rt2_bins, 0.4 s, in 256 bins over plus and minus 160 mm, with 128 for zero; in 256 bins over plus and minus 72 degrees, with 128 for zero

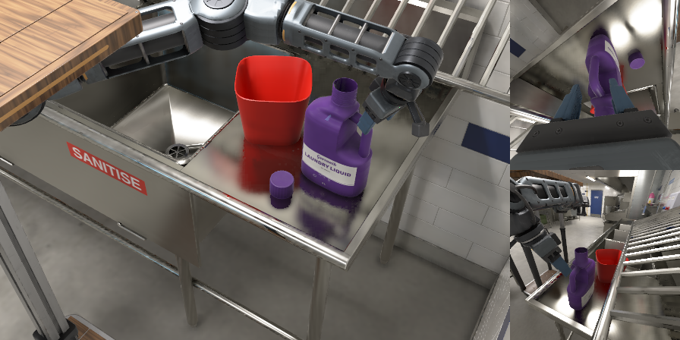R 746 -538 1117, 27 32 -91, -91 39 -14, 52. Camera -140 -819 1891, 58 38 -72, 54 -84 -1

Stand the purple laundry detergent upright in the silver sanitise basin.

0 139 147 111 115 145 148 114
